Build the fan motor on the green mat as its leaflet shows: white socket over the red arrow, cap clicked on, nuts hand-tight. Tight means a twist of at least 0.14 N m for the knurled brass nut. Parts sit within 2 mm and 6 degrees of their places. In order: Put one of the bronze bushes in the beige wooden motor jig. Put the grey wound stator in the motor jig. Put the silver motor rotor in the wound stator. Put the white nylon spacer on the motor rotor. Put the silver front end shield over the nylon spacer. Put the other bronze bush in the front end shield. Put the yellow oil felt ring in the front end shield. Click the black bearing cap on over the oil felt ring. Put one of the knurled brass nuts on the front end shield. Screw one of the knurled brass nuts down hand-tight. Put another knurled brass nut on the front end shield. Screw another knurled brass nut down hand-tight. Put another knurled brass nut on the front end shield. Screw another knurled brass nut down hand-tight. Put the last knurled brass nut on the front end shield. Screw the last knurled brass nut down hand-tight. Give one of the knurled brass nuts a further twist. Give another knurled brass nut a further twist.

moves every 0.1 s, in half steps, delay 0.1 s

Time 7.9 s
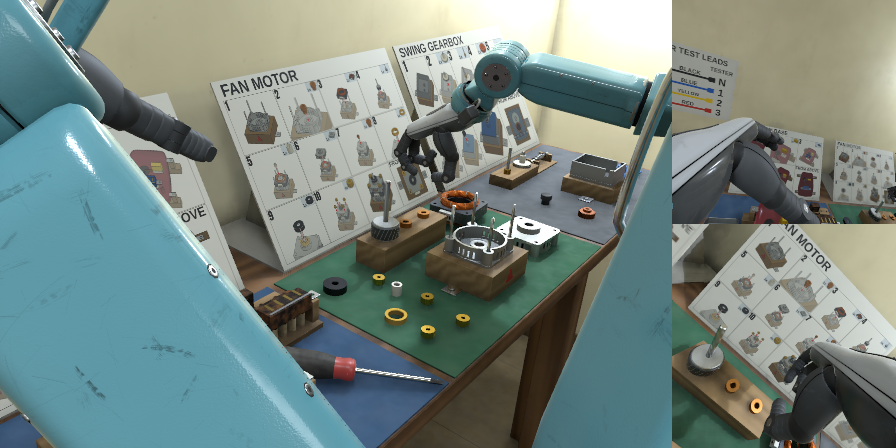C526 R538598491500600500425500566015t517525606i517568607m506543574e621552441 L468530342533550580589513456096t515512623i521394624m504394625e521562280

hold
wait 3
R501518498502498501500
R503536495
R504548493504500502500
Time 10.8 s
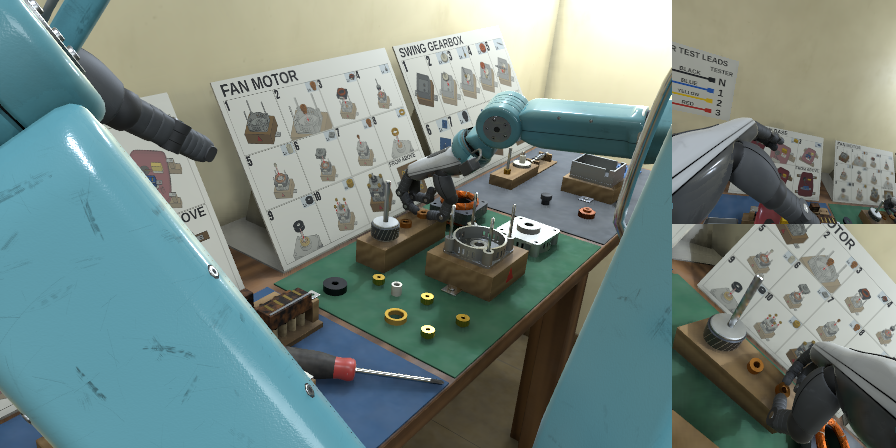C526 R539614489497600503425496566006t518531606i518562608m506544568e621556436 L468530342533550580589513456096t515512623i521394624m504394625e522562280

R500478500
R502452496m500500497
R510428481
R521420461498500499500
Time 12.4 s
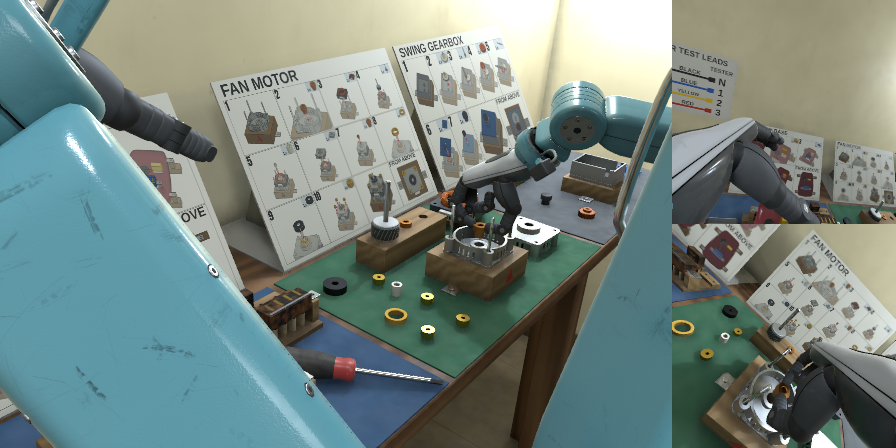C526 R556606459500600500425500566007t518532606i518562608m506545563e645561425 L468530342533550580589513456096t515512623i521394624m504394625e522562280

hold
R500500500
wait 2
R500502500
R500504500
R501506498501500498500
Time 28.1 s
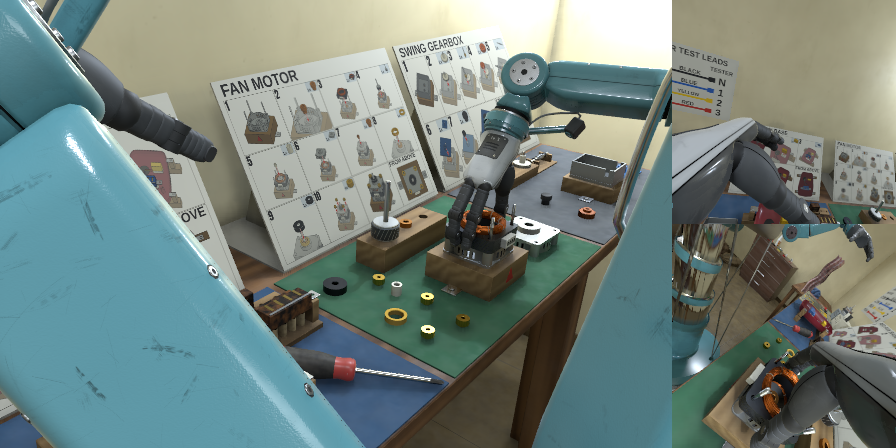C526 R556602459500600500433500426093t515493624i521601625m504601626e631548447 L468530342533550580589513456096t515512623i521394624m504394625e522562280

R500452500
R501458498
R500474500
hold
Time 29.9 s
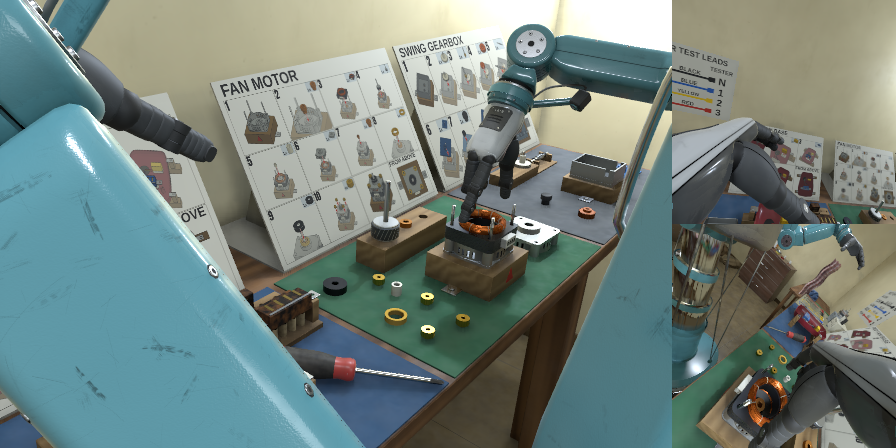C526 R555591459502600498428500431066t515490624i515599625m506543575e632545449 L468530342533550580589513456096t515512623i521394624m504394625e522562280

R476478514487540491500t500512501i500484501
R473484517485542490500t500513500i500488500
R472486519486542492500t500512500i500488500
R471488521486542492500t500512500i500488500
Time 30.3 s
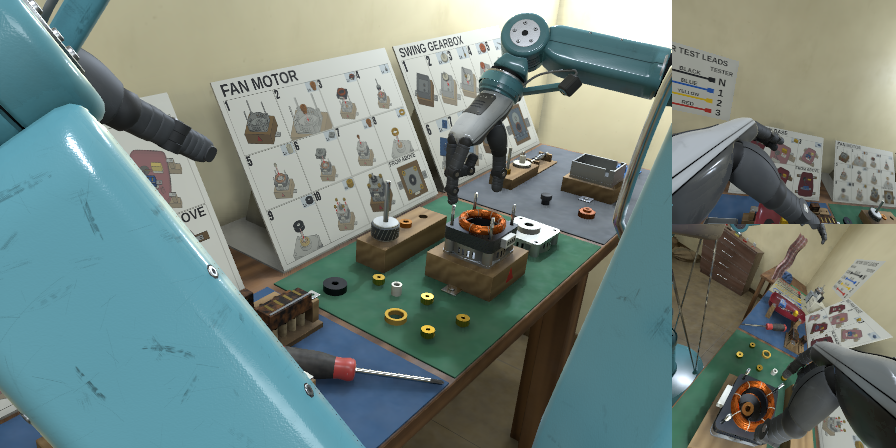C526 R549588462507599486410500456041t515506624i515581625m506543575e629545449 L468530342533550580589513456096t515512623i521394624m504394625e522562280

R471492521485542494500t500512500i500488500
R471490521485542494500t500511500i500488500
R471490521486542497500t500510500i500488500
R472492519485542499500t500509500i500495500
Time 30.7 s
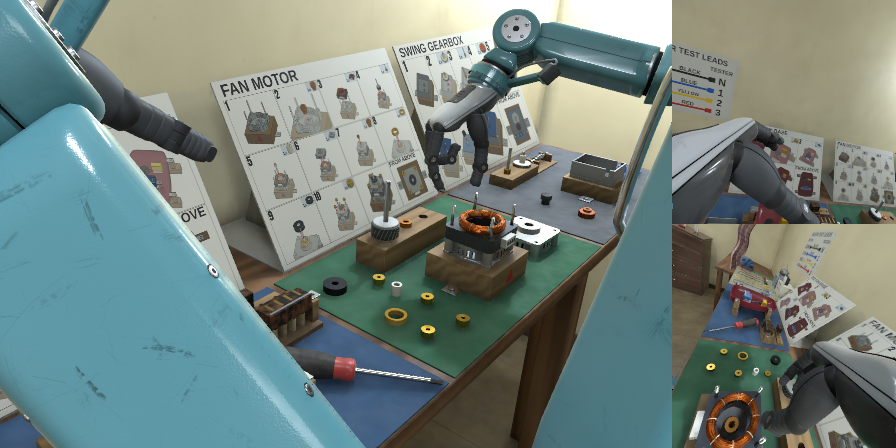C526 R544586466505597475402500482023t515518624i516569626m506543575e625545449 L468530342533550580589513456096t515512623i521394624m504394625e522562280

R473494520485542499500t500510500i500495500
R473494520484542500500t500507500i499499500
R472494519483542502500t501506498i501489497m500500499
R472496519485542503500t500501500i500498500m500501500
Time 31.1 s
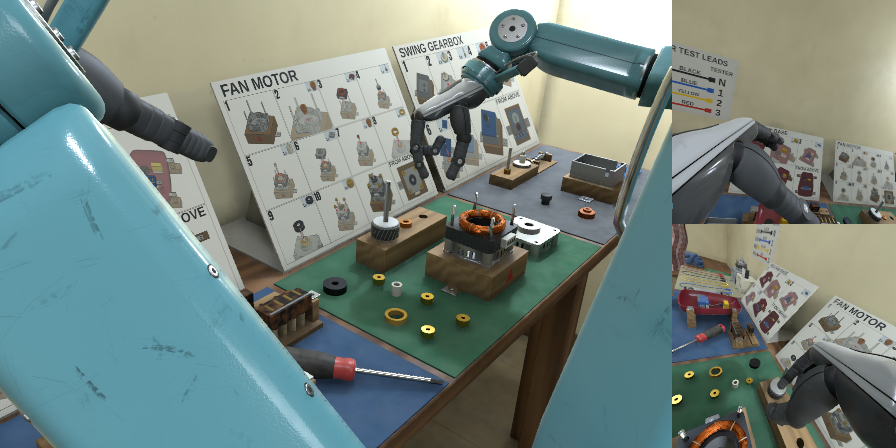C526 R537584469495593463401500513011t515527624i515563625m506543574e623546448 L468530342533550580589513456096t515512623i521394624m504394625e522562280

R472496519486542504500t500502500i500498500m500501500
R473496517485542506500t500512497i501491497m500500498
R474498515485542506500t500501500i500502500m500499500
R473502513487542507500t500500501
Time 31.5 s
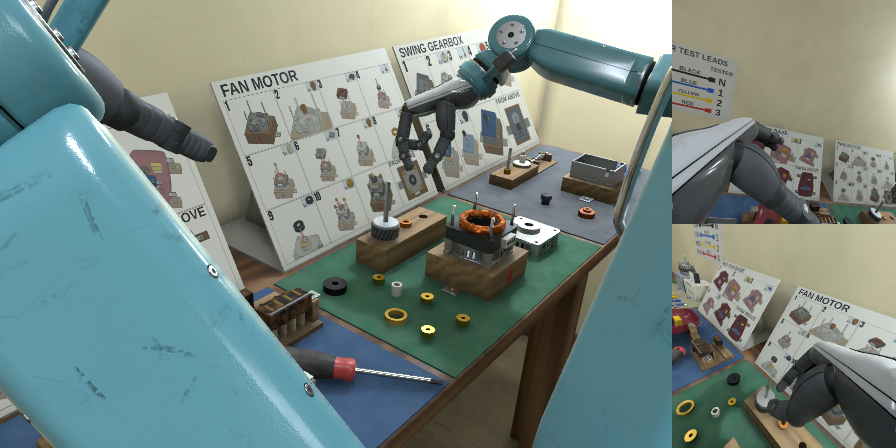C526 R531583473480588456410500543000t515535623i516556623m506544573e622548445 L468530342533550580589513456096t515512623i521394624m504394625e522562280

R473510508486540509500m500500501
R478514504488536509500i499503501
R486516497493526505500
R493514496498514504500
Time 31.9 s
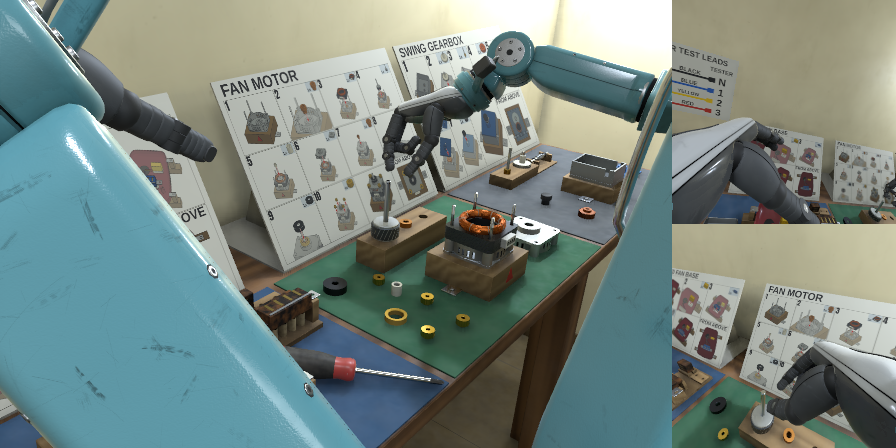C526 R525586474464582456423501564008t515530625i515563625m506543574e622553441 L468530342533550580589513456096t515512623i521394624m504394625e522562280

hold
hold
R500500500500500500500
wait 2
R495514493
R490526485
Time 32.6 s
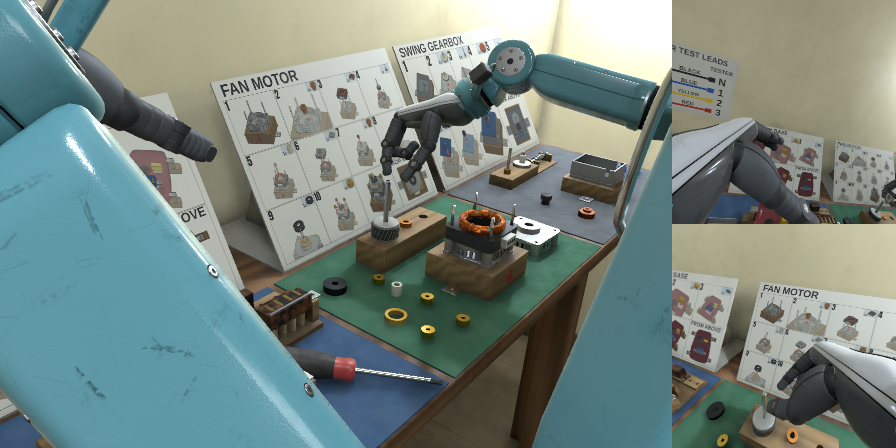C526 R525588473462582457425500566008t515531625i515563626m506543574e622554439 L468530342533550580589513456096t515512623i521394624m504394625e522562280

R486528483
R489524487
R491520491
R494514494
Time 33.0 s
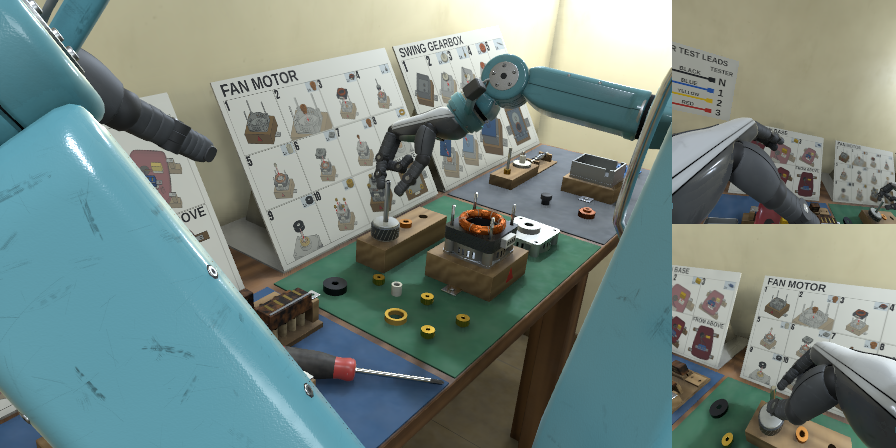C526 R522593470462582457425500566008t515531625i515563626m506543574e620555437 L468530342533550580589513456096t515512623i521394624m504394625e522562280

R495506497
hold
hold
hold
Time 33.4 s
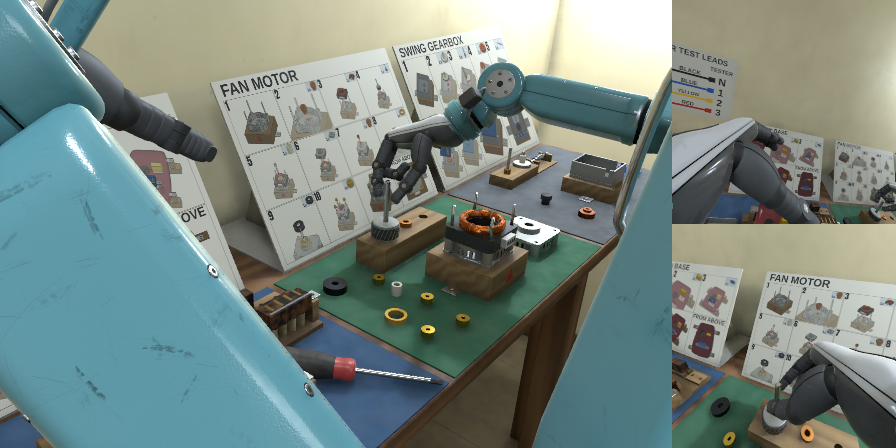C526 R522594470462582457425500566008t515531625i515563626m506543574e620555437 L468530342533550580589513456096t515512623i521394624m504394625e522562280

Rt500506500i501495500
hold
Rt500506500i501494500
Rt500506500i500494500
Rt500505500i500495500
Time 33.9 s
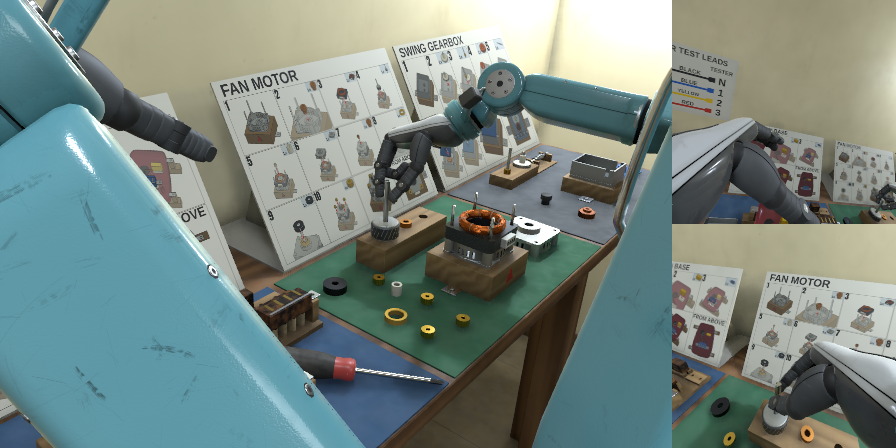C526 R522594470462582457425500566000t515537625i516557626m506543574e620555437 L468530342533550580589513456096t515512623i521394624m504394625e522562280

Rt500502499i500497499
Rt500505498i501495498m500500499
Rt501510496i502491496m500500497
Rt501512496i502490496
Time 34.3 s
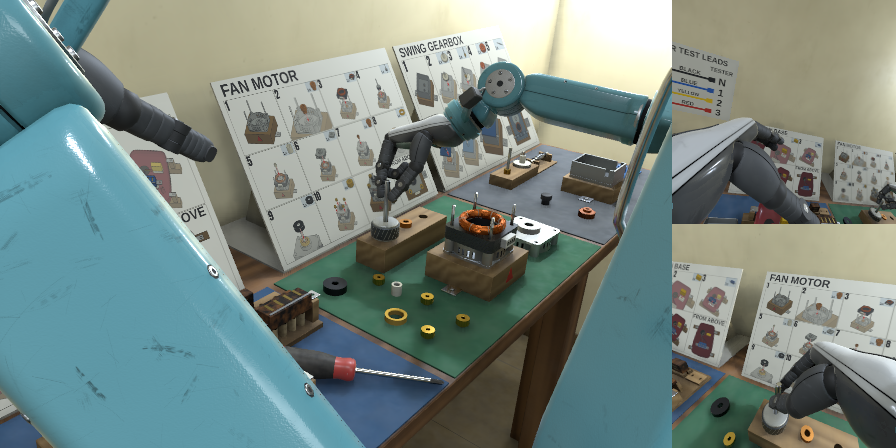C526 R522594470462582457425500566000t515537625i516556625m506544573e620555437 L468530342533550580589513456096t515512623i521394624m504394625e522562280

Rm500500497
Rm500500497
Rm500500497
Rm500500497
hold
Rm500500497
R500488500
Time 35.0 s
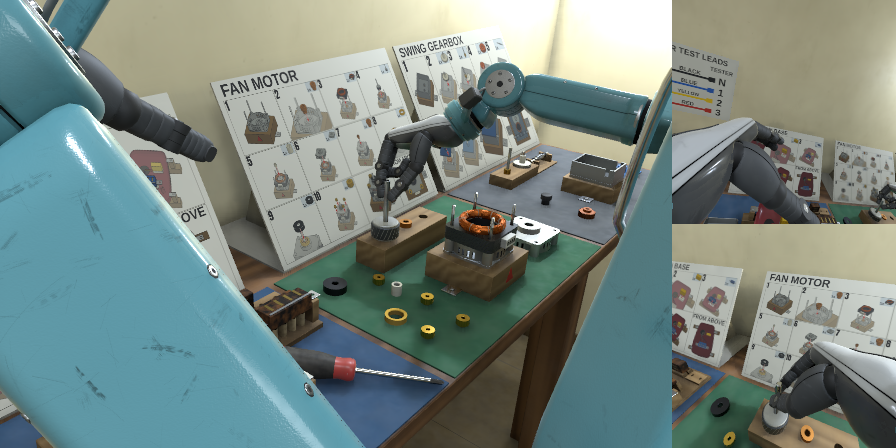C526 R522594470462582457425500566000t515538624i517556625m506544566e620555437 L468530342533550580589513456096t515512623i521394624m504394625e522562280

R500470500
R504452500m500500497
R514440499
R530442491
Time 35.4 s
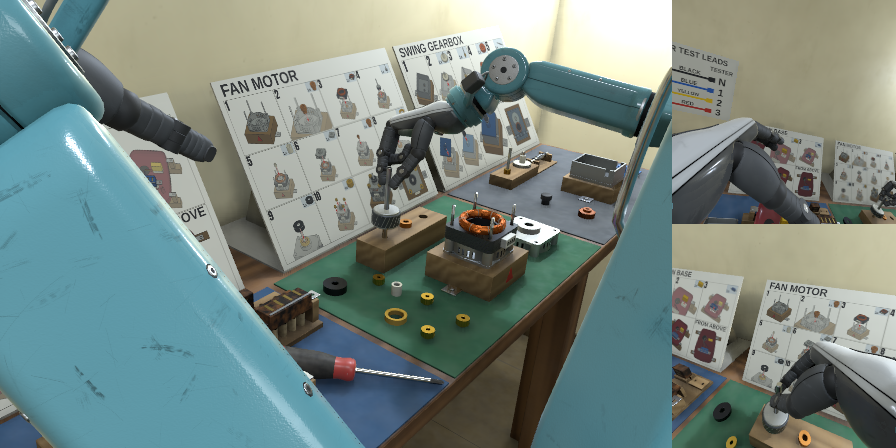C526 R523585470462582457425500566000t515538624i517556625m506544564e622554438 L468530342533550580589513456096t515512623i521394624m504394625e522562280

R547452484m500501499
R560460482
R564460482
R565462481
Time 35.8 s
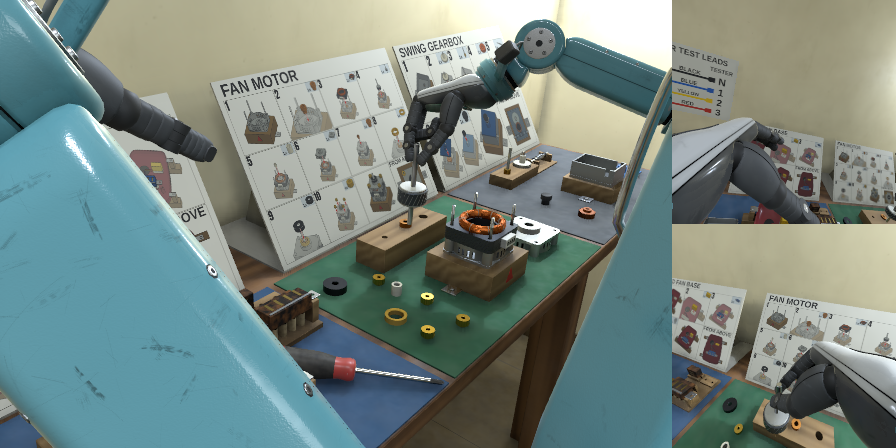C526 R535576466462582458425500566000t514538624i517556625m506545563e634554439 L468530342533550580589513456096t515512623i521394624m504394625e522562280

R563464480
R563470480e566486499
R565478481e568484496
R559494484t503511497e561488488
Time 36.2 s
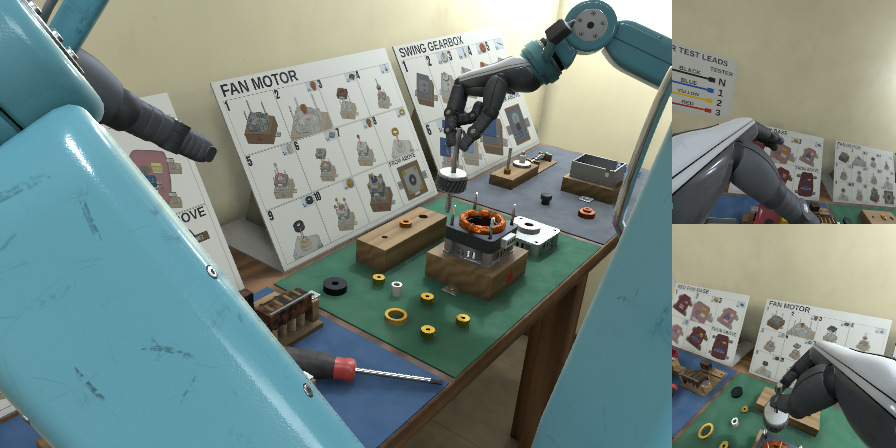C526 R548570462462582458425500566000t514538624i517556625m506545563e649552438 L468530342533550580589513456096t515512623i521394624m504394625e521562280

R546514486e549494481
R531526489
R519532494
R508530498
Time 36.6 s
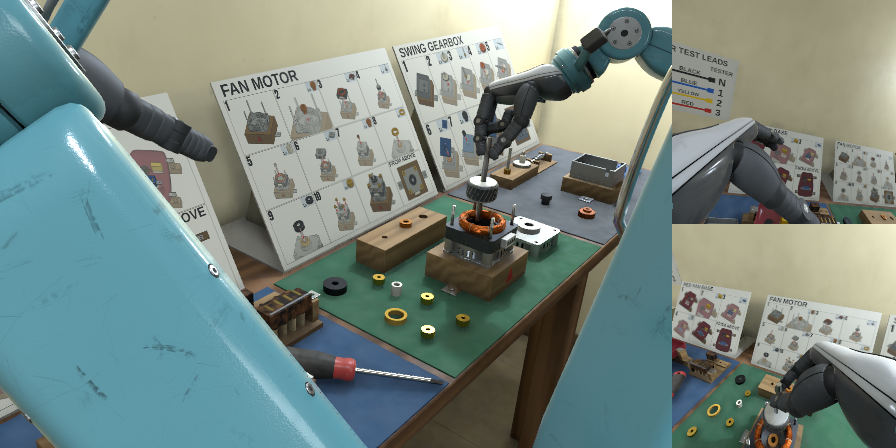C526 R556576460462582457425500566000t515538625i516556625m506545563e656552434 L468530342533550580589513456096t515512623i521394624m504394625e522562280

R503526499
R500516500
hold
R500500500
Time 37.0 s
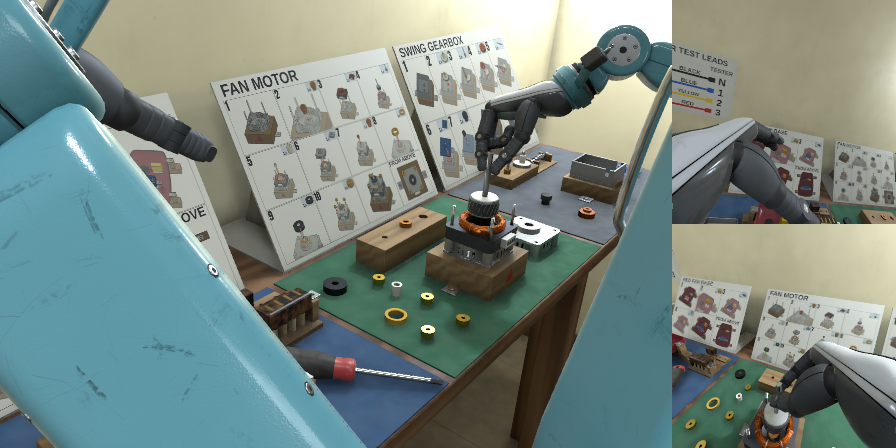C526 R556579460462582457425500566000t515538625i516556625m506545563e657552433 L468530342533550580589513456096t515512623i521394624m504394625e522562280

hold
hold
hold
hold
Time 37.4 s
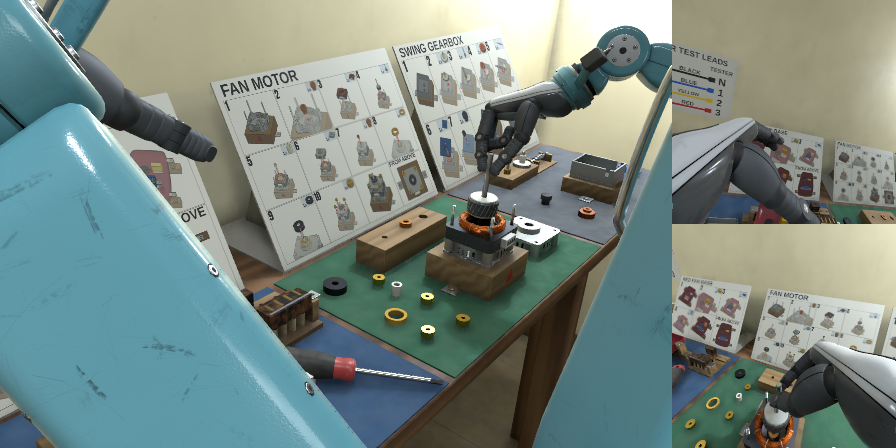C526 R556579459462582457425500566000t515538625i516556625m506545563e657552433 L468530342533550580589513456096t515512623i521394624m504394625e522562280

hold
R501498498
R501500498
R501502498
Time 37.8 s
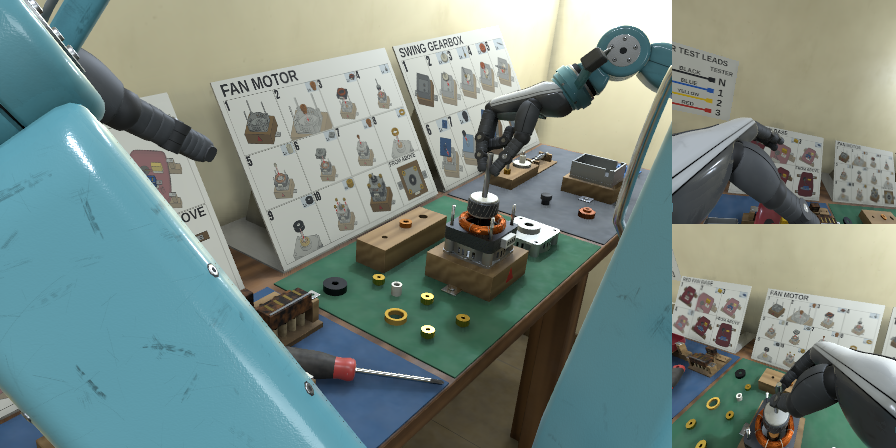C526 R556579459462582457425500566000t515538625i516556625m506545563e657552432 L468530342533550580589513456096t515512623i521394624m504394625e522562280

hold
R500502500
R502504501
R500504500
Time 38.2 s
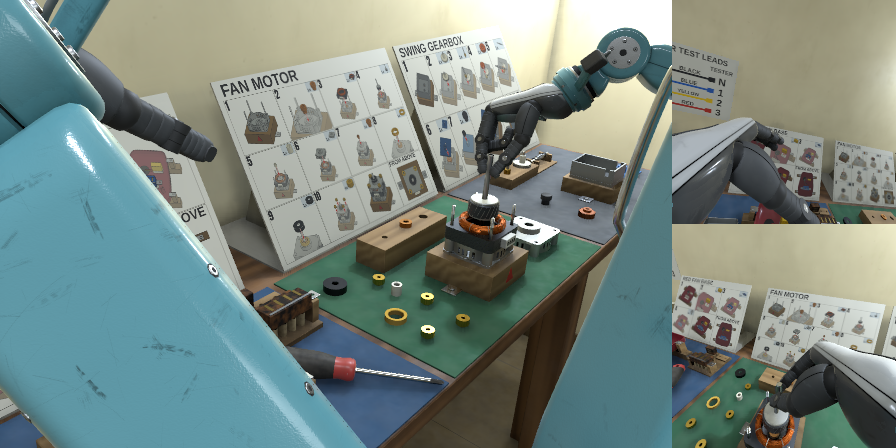C526 R556580459462582457425500566000t515538625i516556625m506545563e657553432 L468530342533550580589513456096t515512623i521394624m504394625e522562280

R500504500
R500504500
R501504498t503511496
hold
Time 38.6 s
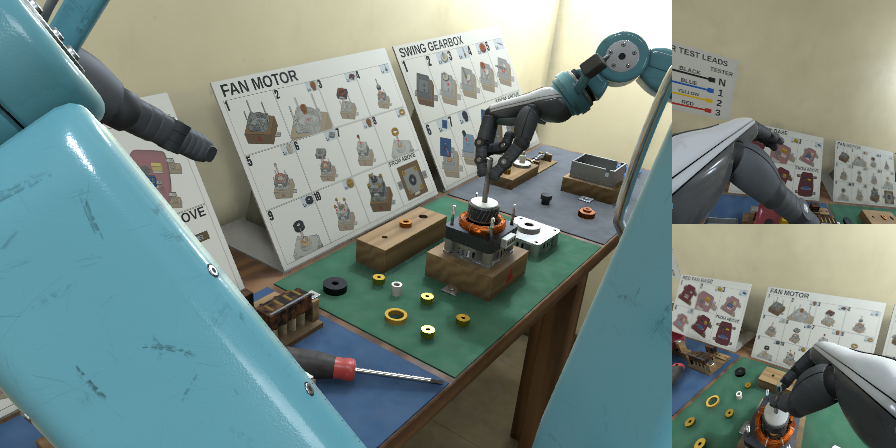C526 R556581459462582457425500566000t515539624i516556625m506545563e657553432 L468530342533550580589513456096t515512623i521394624m504394625e522562280

hold
hold
R501508503
R500520504
R501526503
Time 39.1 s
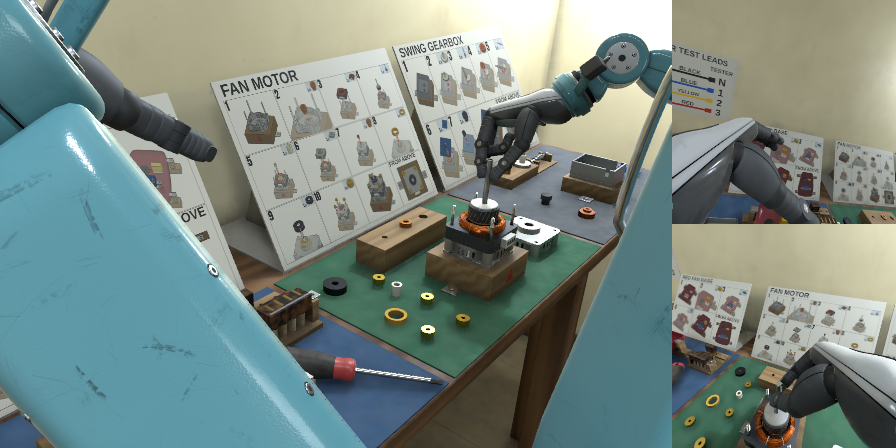C526 R556582459462582457425500566000t515539624i516556625m506545563e657553431 L468530342533550580589513456096t515512623i521394624m504394625e522562280

R500526500
R500524500
R500518500
R502510501
